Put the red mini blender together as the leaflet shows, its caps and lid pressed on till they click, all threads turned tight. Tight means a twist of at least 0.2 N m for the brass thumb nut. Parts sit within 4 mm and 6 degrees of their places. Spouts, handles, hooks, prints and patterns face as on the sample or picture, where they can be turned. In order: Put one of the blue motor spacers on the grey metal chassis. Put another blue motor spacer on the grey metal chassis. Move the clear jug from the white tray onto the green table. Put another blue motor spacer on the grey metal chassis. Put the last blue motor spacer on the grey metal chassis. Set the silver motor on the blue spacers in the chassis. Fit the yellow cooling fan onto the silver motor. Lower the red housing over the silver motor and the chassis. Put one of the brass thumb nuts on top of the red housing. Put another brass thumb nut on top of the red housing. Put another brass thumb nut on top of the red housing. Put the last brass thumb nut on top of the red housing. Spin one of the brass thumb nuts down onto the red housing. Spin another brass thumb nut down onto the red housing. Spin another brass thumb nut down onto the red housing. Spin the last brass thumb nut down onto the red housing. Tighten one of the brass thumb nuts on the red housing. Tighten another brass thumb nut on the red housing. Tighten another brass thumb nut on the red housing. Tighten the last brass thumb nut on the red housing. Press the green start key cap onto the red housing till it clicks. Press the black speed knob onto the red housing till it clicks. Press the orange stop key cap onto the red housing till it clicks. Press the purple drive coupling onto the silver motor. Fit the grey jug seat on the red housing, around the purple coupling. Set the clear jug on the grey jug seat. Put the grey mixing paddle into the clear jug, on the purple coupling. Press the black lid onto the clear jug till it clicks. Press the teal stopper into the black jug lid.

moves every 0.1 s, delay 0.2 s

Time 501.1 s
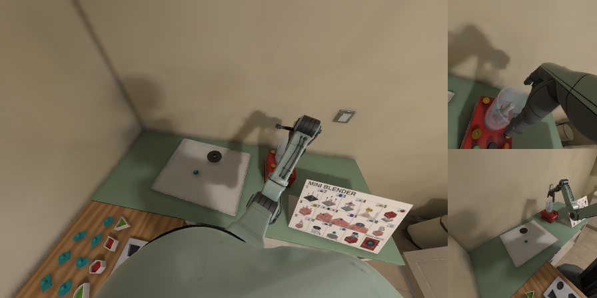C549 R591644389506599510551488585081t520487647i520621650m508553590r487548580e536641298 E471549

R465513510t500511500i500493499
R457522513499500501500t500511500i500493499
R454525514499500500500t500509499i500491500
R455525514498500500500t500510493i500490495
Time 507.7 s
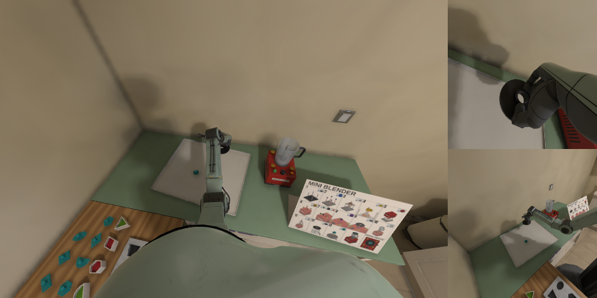C549 R500690416499600500550501587022t522528629i523583630m508554576r487552567e491648303 E471549

R544471487
R544471487500501500500
R543471488
R543471488
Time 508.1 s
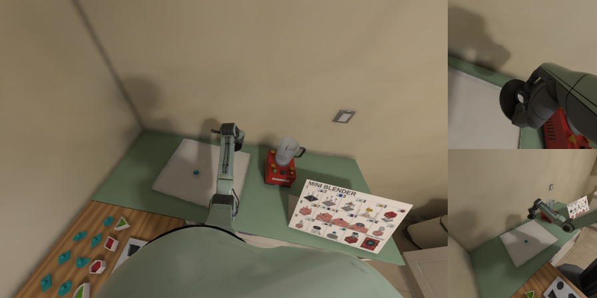C549 R519677410499600500550501587022t522528629i523583630m508554576r487552567e500649302 E471549

R543471488
R544471488
R544471488
R543471487
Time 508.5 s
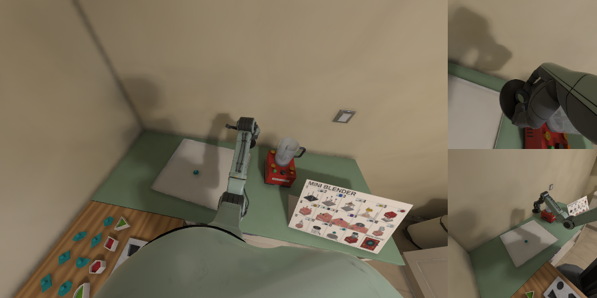C549 R541663404499600500550500586022t522528629i523583630m508554576r487552567e511647303 E471549

R543471487
R543471488
R543471488
R543471488499501501500
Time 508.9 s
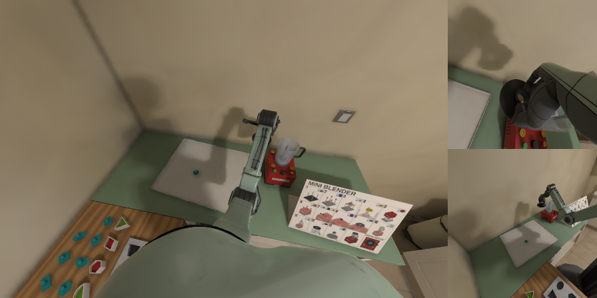C549 R557652399499600500550501587022t522528629i523583630m508554576r487552567e519643305 E471549

R543471488
R544472487
R543478487
R537494489
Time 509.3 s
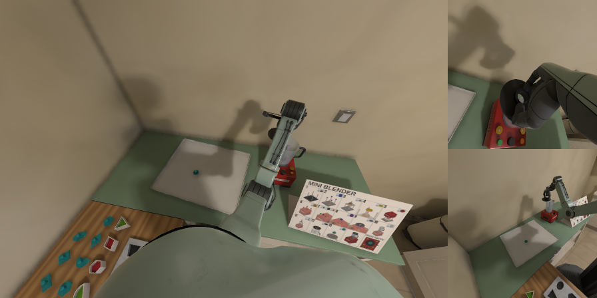C549 R577639394498600499551502586022t522528629i523583630m508554576r487552567e531635307 E471549

R529513491
R517523495
R505524499
R499516500
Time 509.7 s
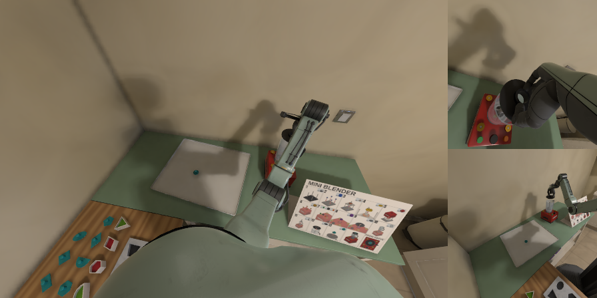C549 R592639390498600499551502586022t522528629i523583630m508554576r487552567e540631306 E471549

hold
hold
hold
R500506499
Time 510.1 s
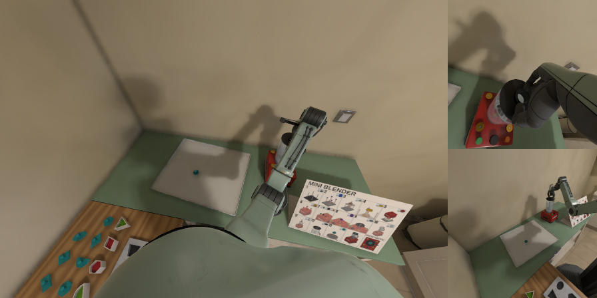C549 R592645390498600499551502586022t522528629i523583630m508554576r487552567e540634304 E471549

R499512499
R499513499
R499510500
R500508500
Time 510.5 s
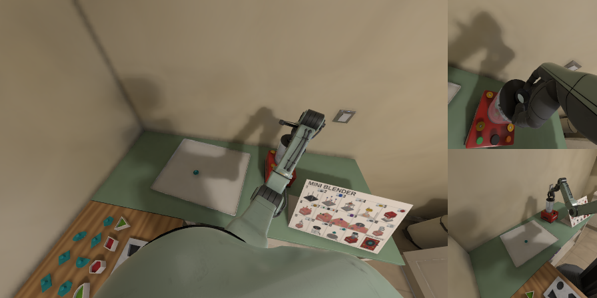C549 R592648389498600499551502586022t522528629i523583630m508554576r487552567e539635303 E471549

R500506500
R500504500
hold
hold
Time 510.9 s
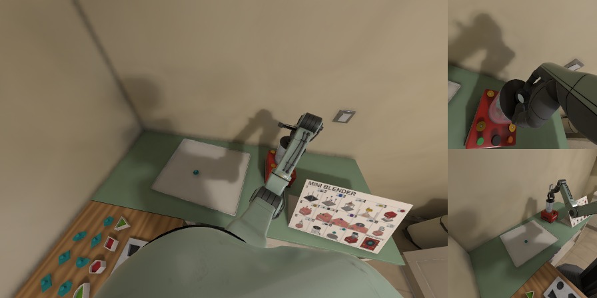C549 R592651389498600499551502586022t522528629i523583630m508554576r487552567e538637301 E471549

hold
R500503500
R500506500
R500509499
R500513500500500500500
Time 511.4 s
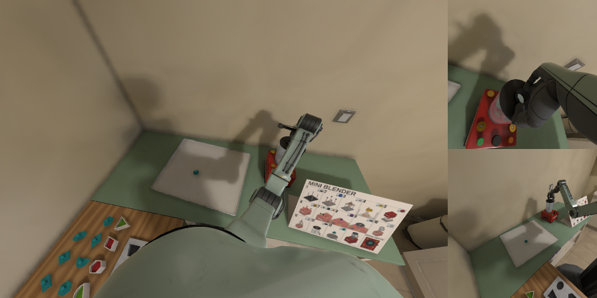C549 R592652390498600499551501586022t522528629i523583630m508554576r487552567e538637301 E471549

R500516500
R500518500
R500518500
hold
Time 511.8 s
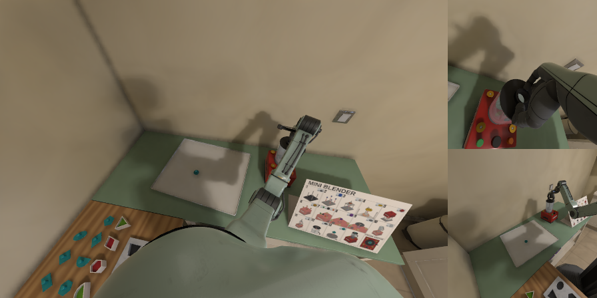C549 R593653391499600501551499586022t522528628i523584629m508554576r487552567e538638302 E471549

R500513500
R501508500
R501503501
R500500500
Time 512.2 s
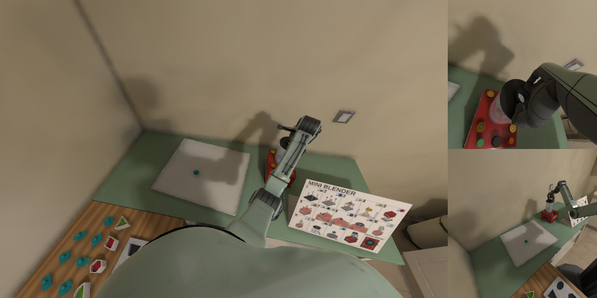C549 R593653390499600501551500586022t522528628i523584629m508554576r487552567e538638301 E471549

R500499500
hold
hold
Rt501514496i502486495
Rt501505499i501495499
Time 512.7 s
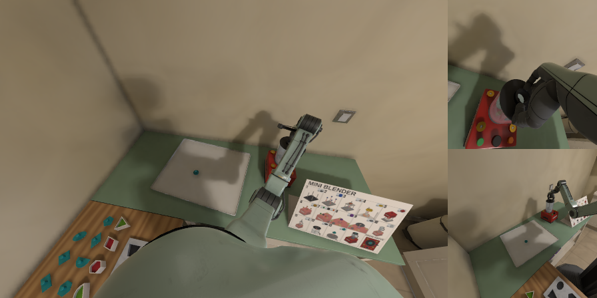C549 R592652390498600500551501586022t522528629i523584630m508554576r487552567e538638301 E471549

Rt500499500i500501500
hold
Rt500499500
Rt500499500i500501500
Rt499497500i499503500
Rt499495500i499504500
Ri499504500
Rt500499500
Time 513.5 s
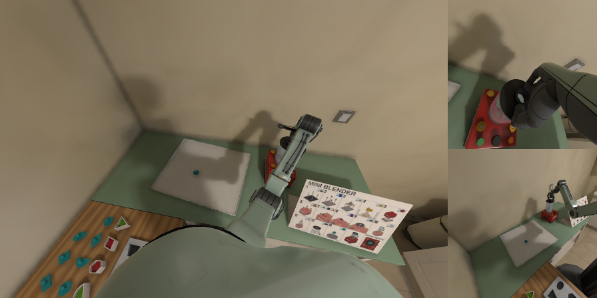C549 R592652390498600500551501586027t522524629i522587630m508554576r487552567e538637301 E471549

R500499500
R500493500i500501500
R500487500m500500501r500499501
R500490500m500499506r500498505
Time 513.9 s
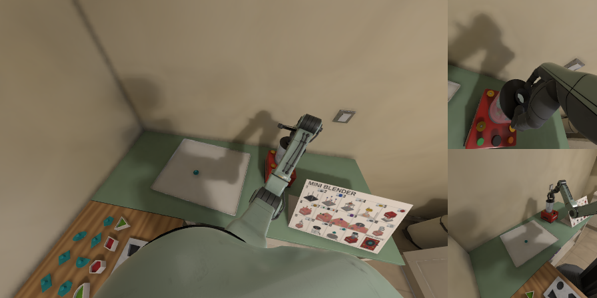C549 R592652389498600500551501586031t522522629i522590630m508554576r487552567e538637301 E471549

Ri500499500m500500507r500497508
Rm500500507r500497508
Rm500500507r500499506
R499498500t500502500i500499501m500499507r500500505
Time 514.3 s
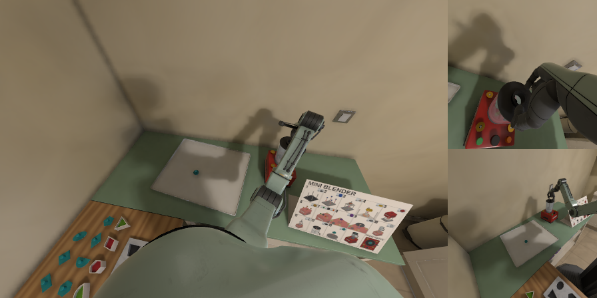C549 R592649390498600500551501586030t522522629i522590630m508553582r487549574e539636302 E471549

R499487500t500505500i500495501r500500503
R495477499t500508500i501492500
R479482499t500510500
R462495499t500508500i501495500
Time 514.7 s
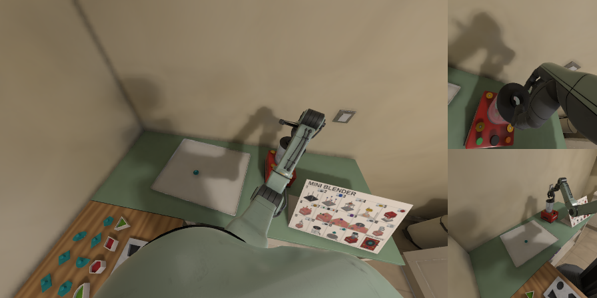C549 R592645389498600500551501586025t522526629i522586631m508552589r487548580e539635303 E471549

R453509499t500500499i500495500
R452519499t500498500i500496500
R452525499t500499500
R453526499t500503500
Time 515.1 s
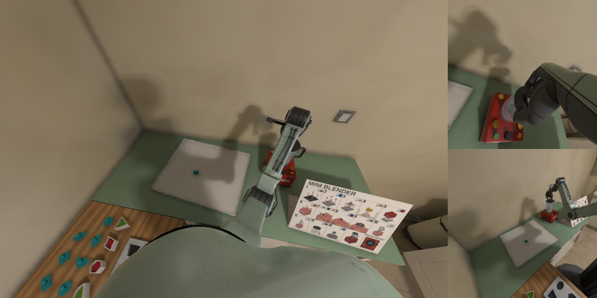C549 R573646389499600500551501586015t522532629i523578631m508552590r487548580e529642302 E471549

R453526498t500501499i500498499
R452525498500499500500t501504498i501495498m500500497r500500497
R452524499t500501500i500500501m499500500r499500500
R452524499t500503500i500498500m500500499r500500499
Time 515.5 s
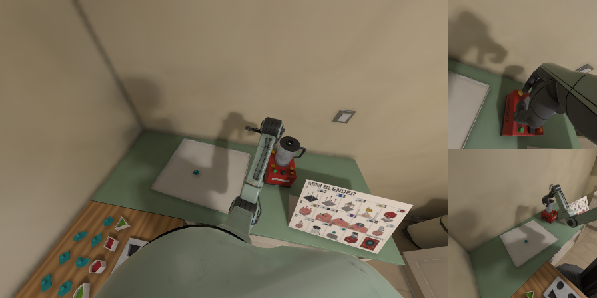C549 R554656388499600500551501586012t522533628i523577630m508552590r487548580e519649297 E471549

R453525499t500500501i500503501m500500502r500500502
R453525499i500502500
R453525499r500500501
R453524499
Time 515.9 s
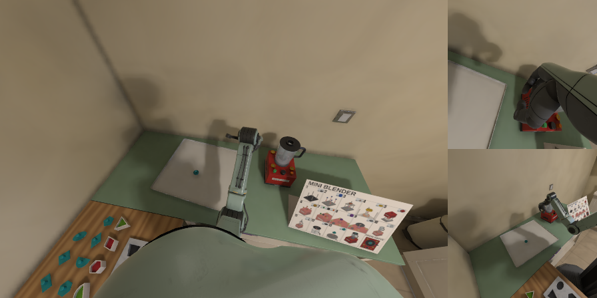C549 R531668388499600500550501586010t522536629i524577630m508552589r486548580e505657288 E471549

R452525499
R452524499
R453525498500499500500
R453525499
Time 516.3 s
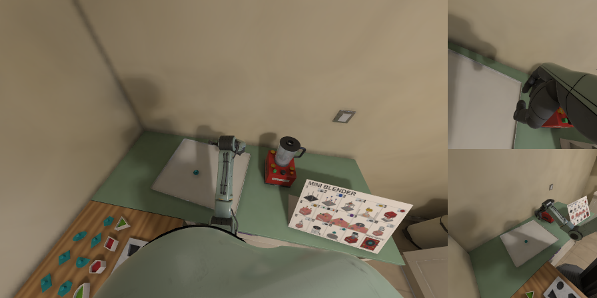C549 R512678387499600500551501586011t522535629i524578631m508552590r486548580e498660284 E471549

R453525499
R453524499
R452524499
R452524499
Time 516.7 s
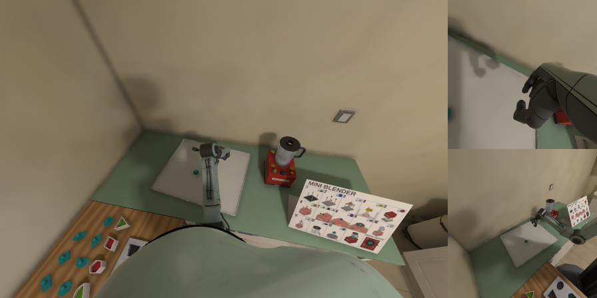C549 R492689387500600500550500587011t522535629i524578631m508552590r486548580e491662279 E471549

R453525499501500500500
R453524499
R453524498
R456523499
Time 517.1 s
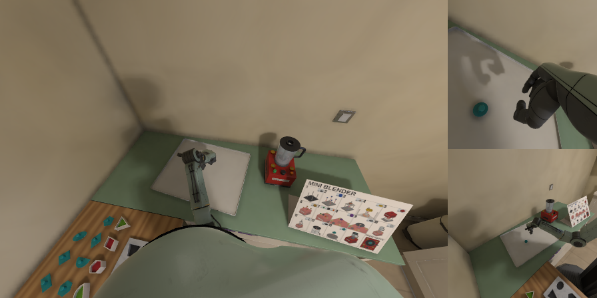C549 R470700386500600500550500587011t522535629i524578631m508552590r486548580e485662278 E471549

R470523499500499500500
R484521500
R495513499
hold
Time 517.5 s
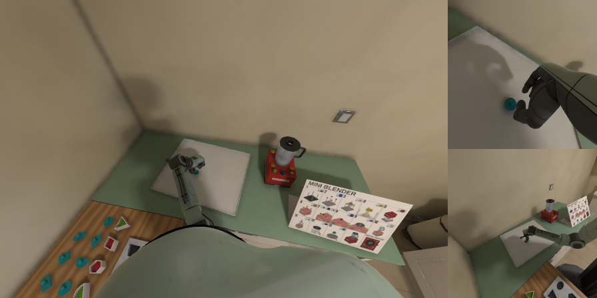C549 R455710386501600500549499587011t522535629i524578631m508552590r486548580e479660279 E471549

hold
R500499500
R500501500
R500507500
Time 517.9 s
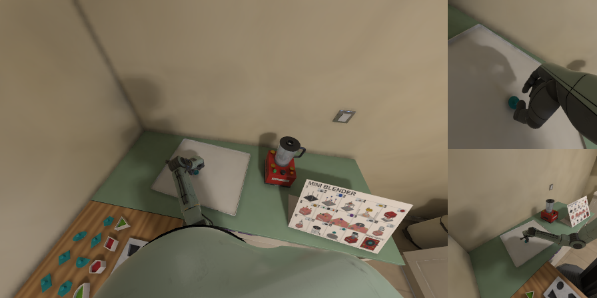C549 R454712386500600500549500587011t522535629i524578631m508552590r486548580e478660279 E471549

R500514499
R500515499
R500514500
R500511500
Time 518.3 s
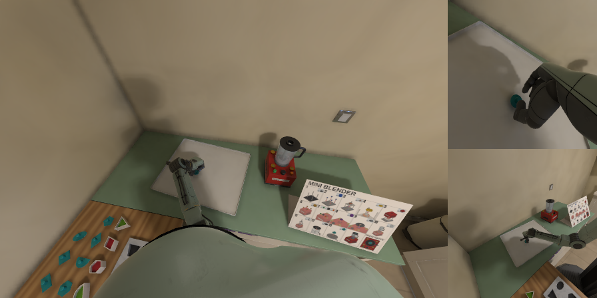C549 R454716386500600500549500587011t522535629i524578631m508552590r486548580e478660278 E471549

R500509500
R500505500500501501500
hold
hold
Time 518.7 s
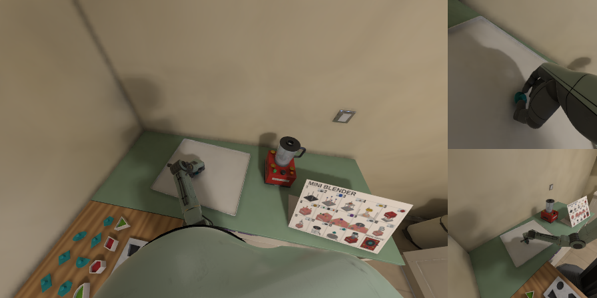C549 R454721386500600500549500587011t522535629i524578630m508552590r486548580e478660278 E471549

Rt500502500i500498500
Rt500505500i500495500
hold
Ri501495500
Ri501495500
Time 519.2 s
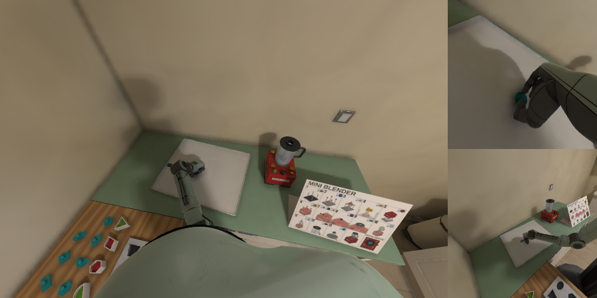C549 R454721386499600500550500587008t522537629i524576631m508552590r486548580e478660279 E471549

Rt500496500i501495500
Rt500502498i500496498m500500498r500500499
Rt501509495i501493495m500499496r500500496
Rt502515493i502490493
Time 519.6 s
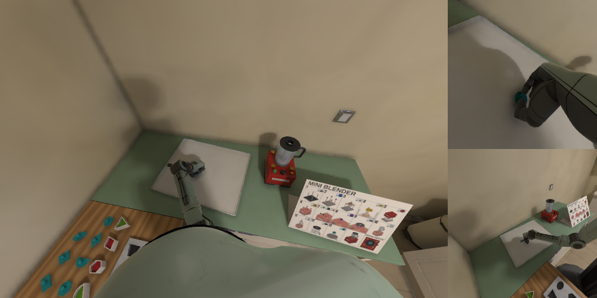C549 R454721386499600500550500587004t522538629i525570631m508552590r486548580e478660279 E471549

Rt502513494m500500496r500500496
Rt502514494i503488494m500500496r500500497
Ri502487494m500500496r500500497
R500499500m500500496r500501497
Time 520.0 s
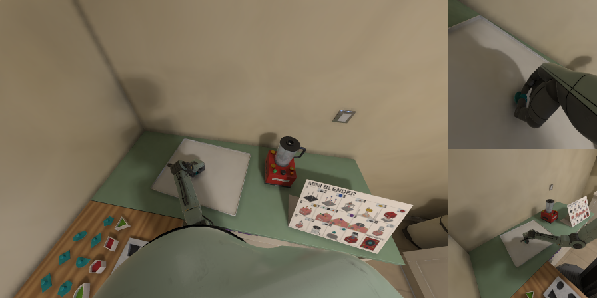C549 R454721386499600500550500587002t522540627i525569630m508552585r486548576e478660279 E471549

R500495500i501487493m500500496r500501497
R500489500
R500483500m500501497r500501497
R500482500
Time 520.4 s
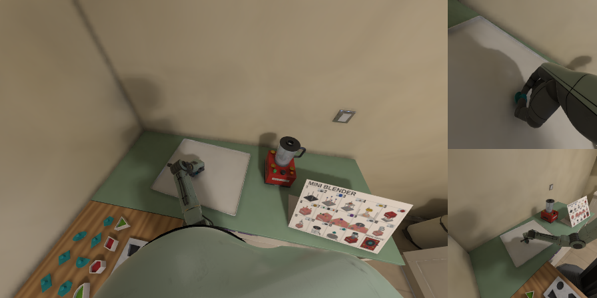C549 R454720386499600500550500587001t522540628i524569630m508552580r486549572e478660278 E471549

R500488500
Rm500501498r500501498
hold
hold
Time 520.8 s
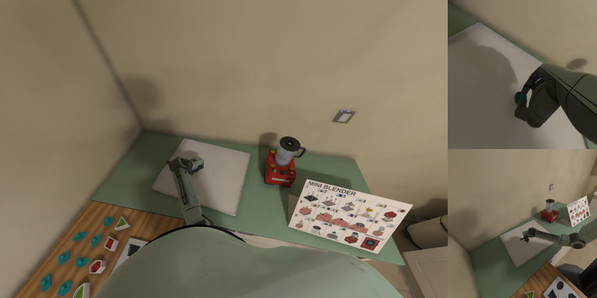C549 R454713386499600500550500587002t522540628i525569631m508553577r486550569e478660279 E471549

R511493500
R523486501
R534480501
R542476501
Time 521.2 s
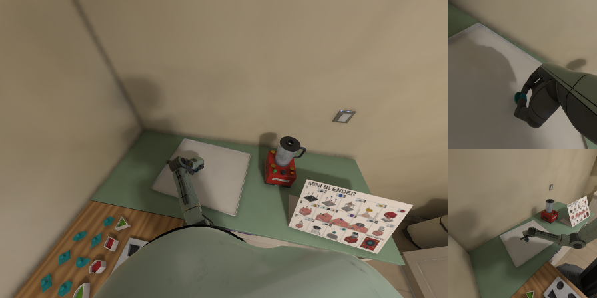C549 R456712386499600500550500587002t522540628i525569631m508554576r486551567e479661278 E471549

R545474501
R545474501499500499500
R545473502
R546473502
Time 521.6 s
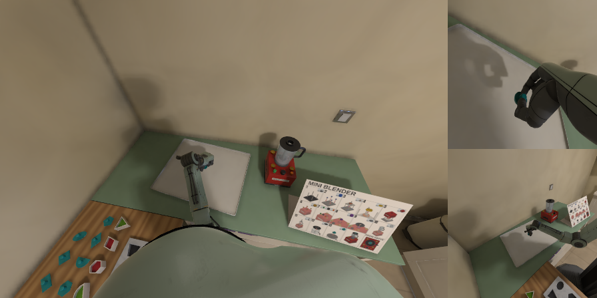C549 R472702386499600500550500587002t522540628i525569631m508554576r486551567e485662276 E471549

R545474502
R545474502
R545473502
R545473502
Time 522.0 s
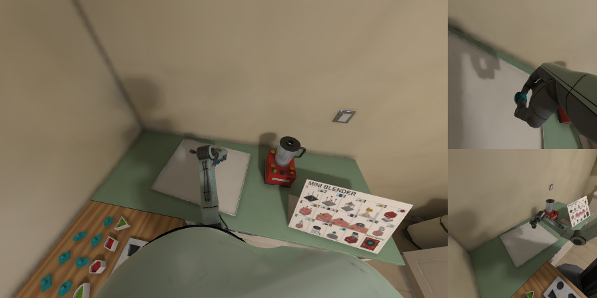C549 R493690387499600500550500587002t522540628i525569630m508554576r486551567e491662278 E471549

R545474501
R546474502
R546473501
R545473502
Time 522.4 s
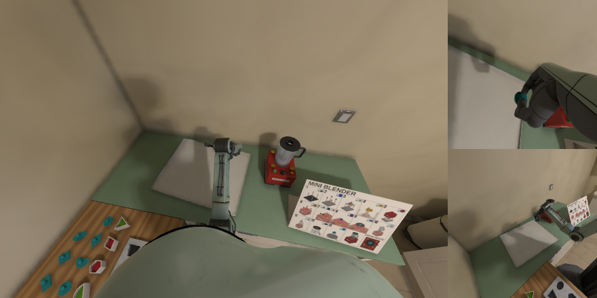C549 R513678388500600500550500587002t522540628i525569630m508554576r486551567e497660283 E471549

R545474502
R545474501
R545473501
R545473502
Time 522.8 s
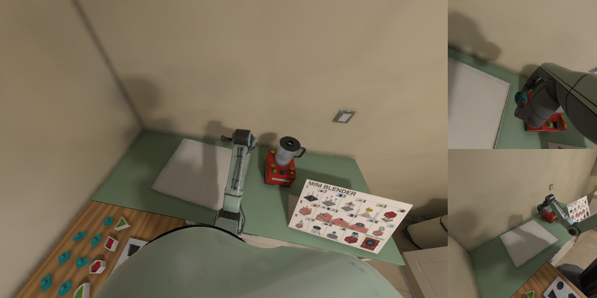C549 R533667389500600500550500587002t522540628i525569630m508554576r486551567e506656290 E471549

R546473502500501499500
R546473501
R545473501
R545473501
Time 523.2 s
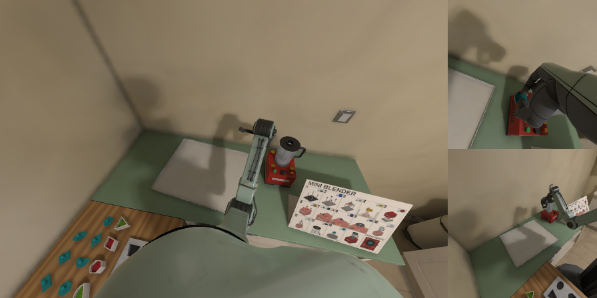C549 R553655389500600500550500586002t522540628i525569630m508554576r486551567e517649297 E471549

R545473501
R545473502
R545476502
R542481501
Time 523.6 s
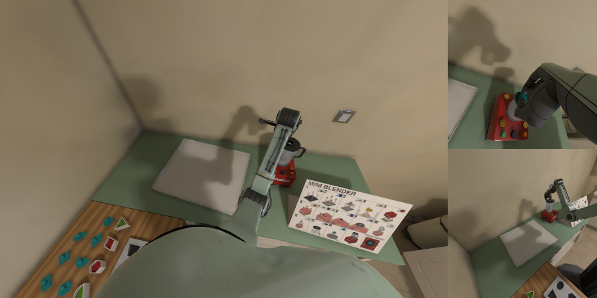C549 R573643390500600499550501586002t522540628i525569630m508554576r486551567e530640304 E471549

R529497500
R514513500
R504514500
hold
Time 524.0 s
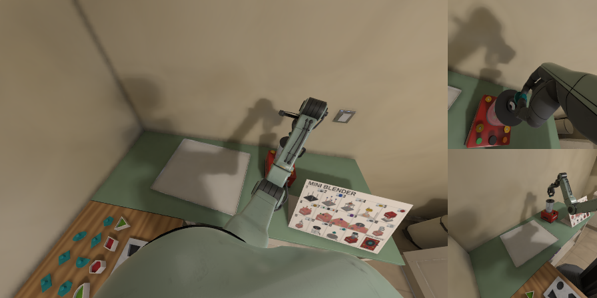C549 R590636390500600499550501586002t522540628i525569630m508554576r486551567e540631307 E471549

hold
hold
R501502499501501500500t503513495i503487492r500501500
R501506498503501501500
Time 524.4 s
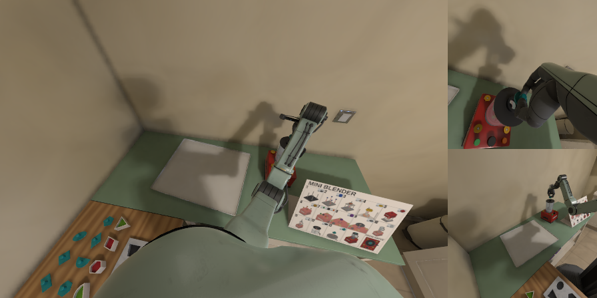C549 R592640390500600500551500586002t522540628i525569630m508554576r486551567e540632305 E471549

R501510498
R500513499
R499512500
R499509500
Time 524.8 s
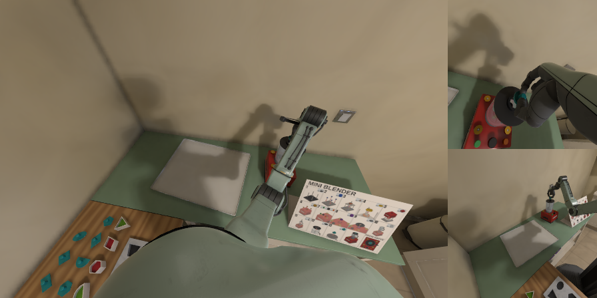C549 R592642390500600502551498586002t523541628i528569631m508554576r486552567e540634303 E471549

R500507500501500500500i499486491
R500506500
R500503499
R500503499
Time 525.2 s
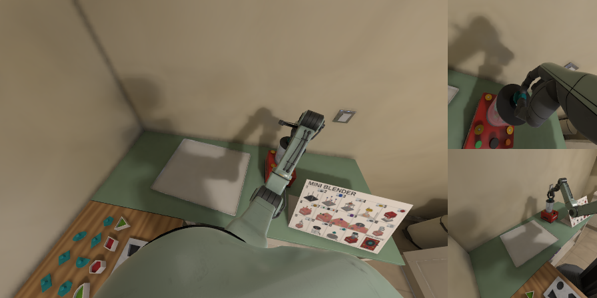C549 R592647390499600503551498586002t523541628i527569631m508554576r486552567e539637302 E471549

hold
hold
R499501500
R499500500
